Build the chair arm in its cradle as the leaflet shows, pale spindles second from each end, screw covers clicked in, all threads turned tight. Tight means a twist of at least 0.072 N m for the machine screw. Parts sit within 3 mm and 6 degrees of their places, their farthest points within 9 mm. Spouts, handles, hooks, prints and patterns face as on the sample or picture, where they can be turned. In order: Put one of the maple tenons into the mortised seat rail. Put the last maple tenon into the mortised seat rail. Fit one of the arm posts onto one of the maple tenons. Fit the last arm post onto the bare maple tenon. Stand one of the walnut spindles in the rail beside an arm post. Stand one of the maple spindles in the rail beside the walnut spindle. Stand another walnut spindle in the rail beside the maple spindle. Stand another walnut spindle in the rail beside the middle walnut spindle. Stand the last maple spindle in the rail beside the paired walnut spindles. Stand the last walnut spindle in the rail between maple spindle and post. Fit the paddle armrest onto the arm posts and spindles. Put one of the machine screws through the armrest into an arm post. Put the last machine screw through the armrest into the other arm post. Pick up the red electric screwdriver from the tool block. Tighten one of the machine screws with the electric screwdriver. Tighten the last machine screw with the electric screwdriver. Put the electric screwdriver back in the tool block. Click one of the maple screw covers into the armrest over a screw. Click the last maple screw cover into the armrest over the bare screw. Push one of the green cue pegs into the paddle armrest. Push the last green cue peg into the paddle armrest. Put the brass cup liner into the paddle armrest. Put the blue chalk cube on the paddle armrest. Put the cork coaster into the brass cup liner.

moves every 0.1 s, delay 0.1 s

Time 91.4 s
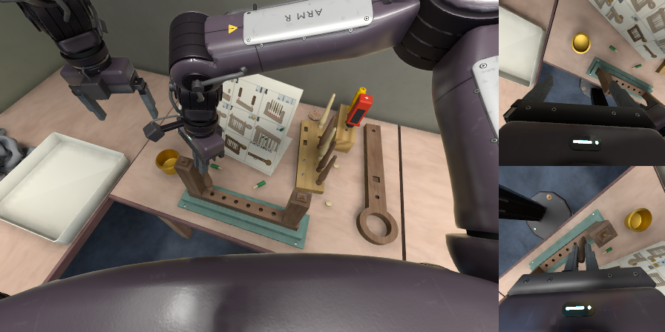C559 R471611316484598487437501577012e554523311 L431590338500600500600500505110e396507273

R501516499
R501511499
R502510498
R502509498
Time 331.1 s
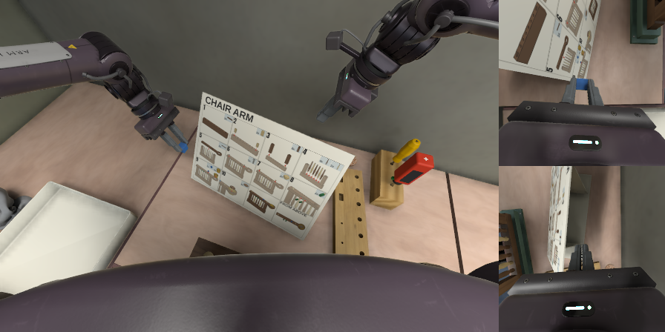C559 R544593342468594511532500595002e617523279 L451626343541588479457499410021e397534290

L516483472500518500500
L519484475500518500500
L519486480499516500500
L516490486499513500500
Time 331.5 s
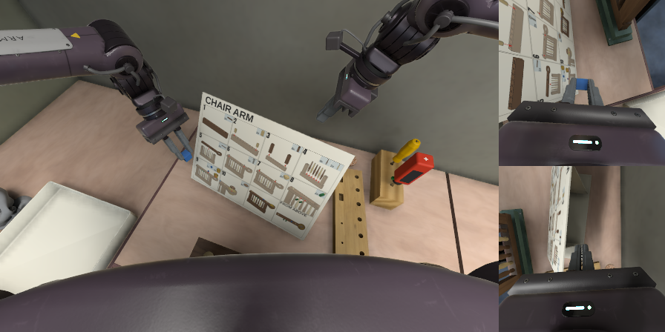C559 R544593342468594511532500595002e617523279 L458619331534589468434498425021e399527290

L511494492500508499500
L504497496500503499500
hold
hold
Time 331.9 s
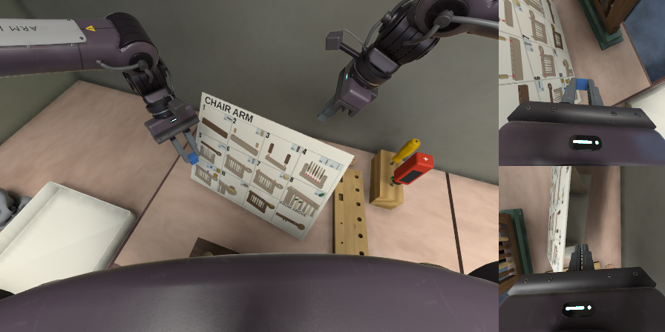C559 R544594342468594511532500595002e616523278 L463616327530588463424498435021e402525292

hold
B497498500
B488491500
L501499498 B476482500
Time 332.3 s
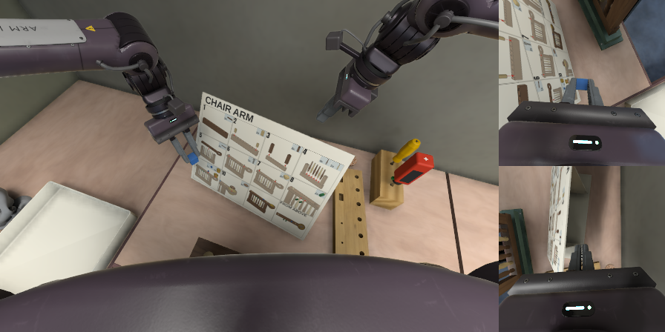C559 R544593342468594511532500595002e617523278 L463616327530588463424498435021e403525292

B465474500
B458469499
B455467499
B458469500
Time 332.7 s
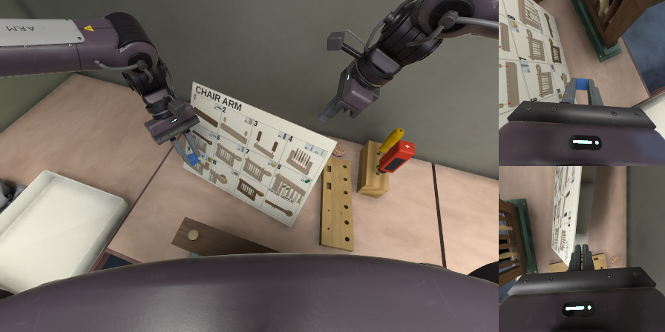C559 R544593341468594511532500595002e618523277 L464616326530588463424498435021e403525291

B464473500
B474481500
B487490500
hold
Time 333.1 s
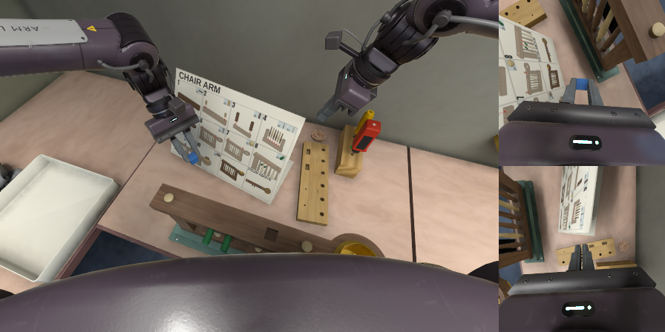C559 R543593343467594511532500595002e615523281 L462616328530588463424498435021e401525294

hold
hold
hold
hold
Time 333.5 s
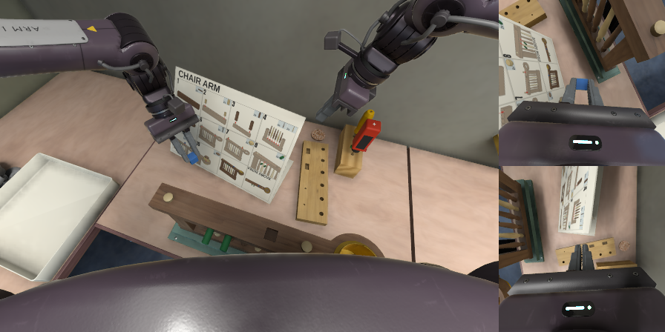C559 R544594342468594510532501595002e617523278 L463617327530588463424498434021e404525292

hold
hold
hold
hold
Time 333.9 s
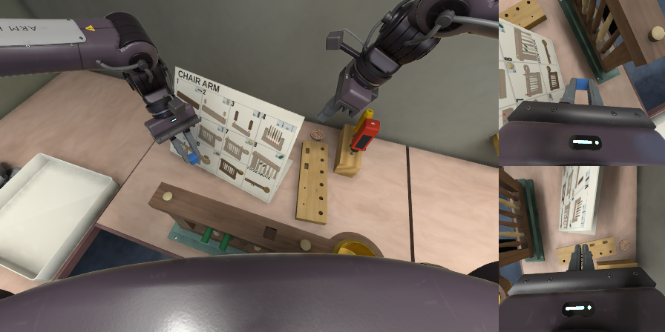C559 R544593342468594511532500595002e617523279 L463616327530588464424498435021e402525293

hold
L505492490500504500500
L512484481501509500500
L519478475501513500500
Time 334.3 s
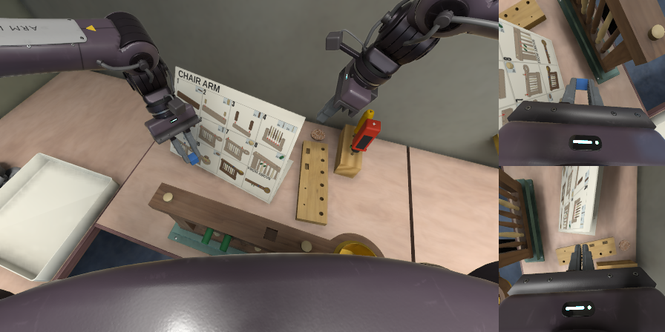C559 R544594342468594510532500595002e617523278 L464615325529588462423498436021e403524292

L524475472500516500500
L526474471499518500500
L527474471499518500500
L527475470500517500500
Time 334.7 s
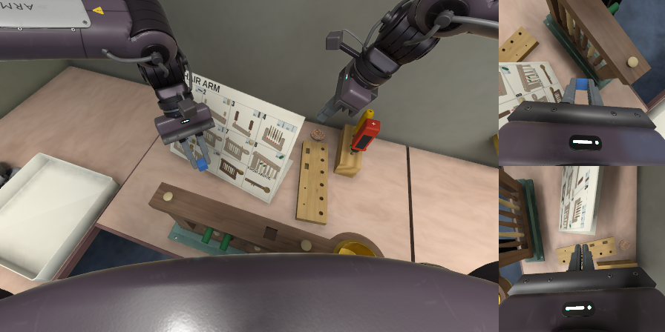C559 R544593342468594511532500595002e617523279 L474605315520588457410499456021e408518293

L528477468500517500500
L529479467500517499500e527483503
L529481468500517499500
L529485468500517499500
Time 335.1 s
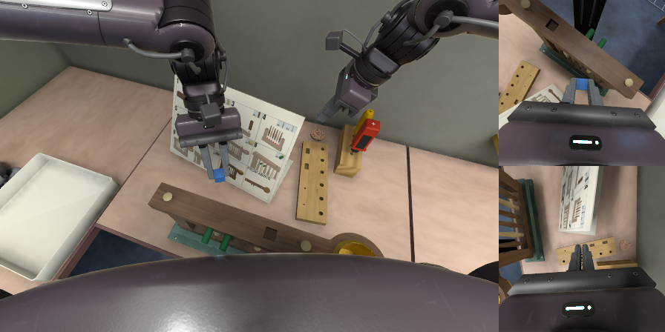C559 R544594342468594511532500595002e617523279 L487595301507588454402499481021e418510294

L528489468499517500500
L527495469499517500500
L527500469500517499500
L527505469500517498500
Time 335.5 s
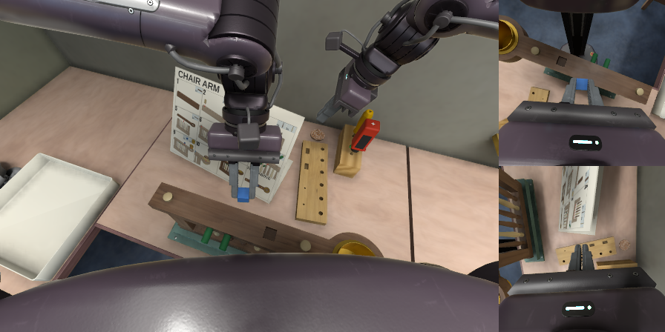C559 R544594342468594511532500595002e616523279 L500590288495588453400498508021e432506296

L525510471500516499500
L517515479500511499500
L509517488500506499500
L502511495
